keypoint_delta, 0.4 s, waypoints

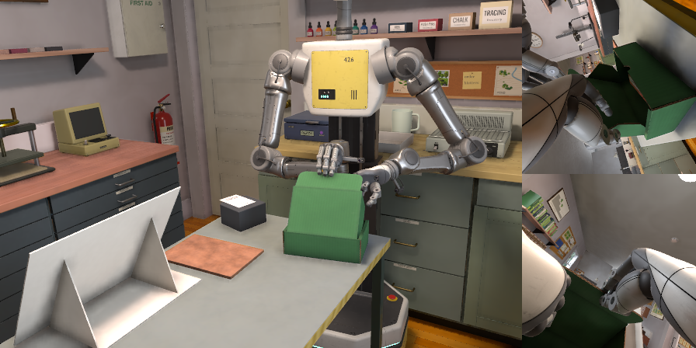R 186 419 1322, -30 50 -81, -17 -86 -47, 0, tips 17 42 134, 25 56 136, 7 56 135, -11 56 131. L 274 496 1270, -31 35 -88, 95 7 -31, 15, tips 15 -29 134, 17 -73 136, 7 -47 80, -11 -44 71. Base. Camera 637, -1 30 96, 100 5 0

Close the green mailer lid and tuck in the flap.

R500500500500501500500501500t500518493i498490496m500496498r500497499 L543465501513546520504546522t500501500i500499500m500500500r500500500 B500500500
